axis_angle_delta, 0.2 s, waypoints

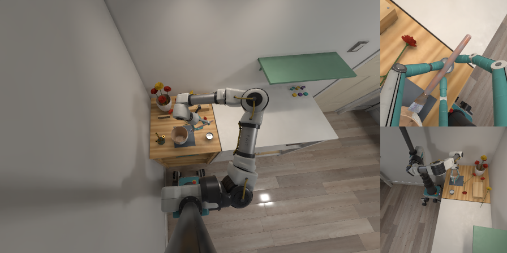R 466 -142 1021, 13 -55 -83, -98 -21 -1, 30, tips 0 -5 198, 25 15 199, -26 14 200. Base. Camera 71 -10 1853, 42 -3 -91, -8 -100 0

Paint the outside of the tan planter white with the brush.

position: -0.2 0.8 -0.1; gripper: 2.7; thumb: 0.0 1.8 -0.8; index: -0.2 -1.3 -0.2; middle: 0.1 -1.3 -0.2
base: 0.0 0.0 0.0
